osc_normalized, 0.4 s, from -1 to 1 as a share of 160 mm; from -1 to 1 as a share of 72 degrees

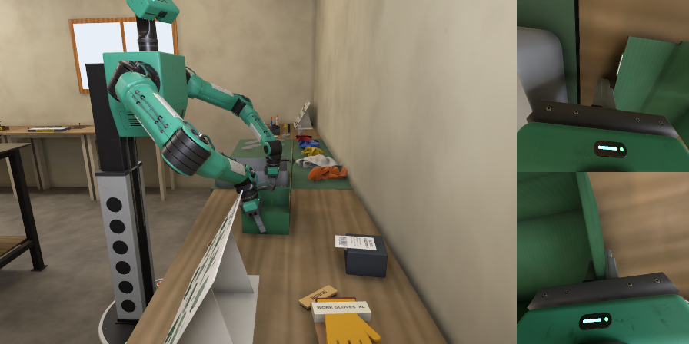R 486 -205 24, 34 -2 -94, -5 -100 0, 9. L 516 254 17, 0 6 -100, -6 -100 -6, 0. Base. Camera 557 -1353 569, -7 96 -28, 100 7 -2

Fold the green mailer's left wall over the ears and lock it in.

[0.000, 0.000, 0.000, 0.000, 0.000, 0.000, 1.00, -0.015, -0.054, 0.056, -0.029, 0.003, 0.003, 1.00, 0.000, 0.000, 0.000]
